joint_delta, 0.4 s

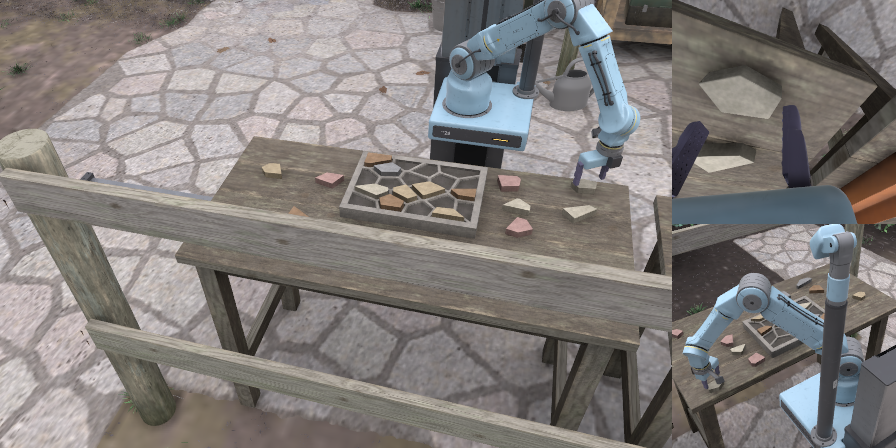R joints -55 43 -1 100 -10 43 9, 368 430 51, 0 -1 -100, -55 84 0, 72. Torso joints 519. Base. Camera 1862 172 1184, -68 -26 -69, -30 95 -6

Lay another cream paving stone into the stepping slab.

R503525504505512459510500 B500500500
